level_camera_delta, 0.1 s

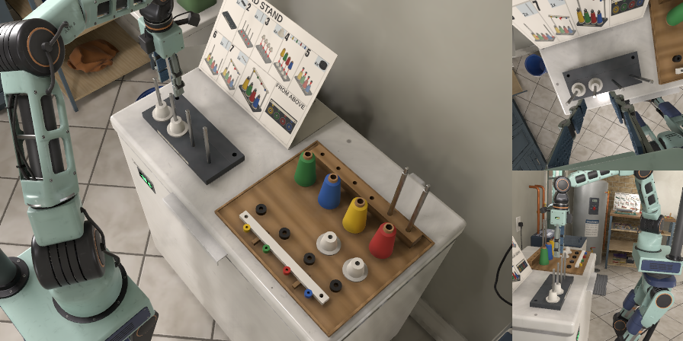R -219 987 972, 1 100 0, 63 0 -77, 54. Base. Camera 1209, 0 82 58, 100 1 0

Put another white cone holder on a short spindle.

R511447490499500500500 B500500500
